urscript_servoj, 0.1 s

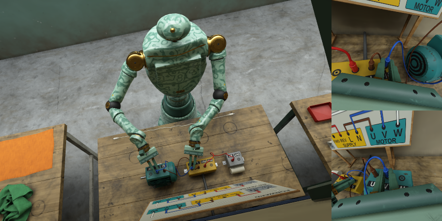R joints 43 44 -40 95 47 -43 33, 649 -251 181, 84 29 -45, 32 -95 -1, 12. L joints 49 3 -59 67 5 -46 63, 650 -45 87, 83 -31 -46, -36 -93 -1, 12. Torso joints 347. Base. Camera 923 -142 1320, -49 1 -87, 19 98 -9
servoj([0.7446, 0.7672, -0.6968, 1.6623, 0.8246, -0.7572, 0.5759]) # right
rq_move(228) # right
servoj([0.8486, 0.0439, -1.0311, 1.1700, 0.0822, -0.8110, 1.0921]) # left
rq_move(228) # left
set_torso([0.347])
set_base([0.000, 0.000, 0.0000])

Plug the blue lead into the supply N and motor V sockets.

servoj([0.7413, 0.7566, -0.7093, 1.6345, 0.8241, -0.7461, 0.5614]) # right
rq_move(255) # right
servoj([0.8486, 0.0295, -1.0382, 1.1173, 0.0731, -0.7774, 1.0908]) # left
rq_move(255) # left
set_torso([0.346])
set_base([0.000, 0.000, -0.0004])
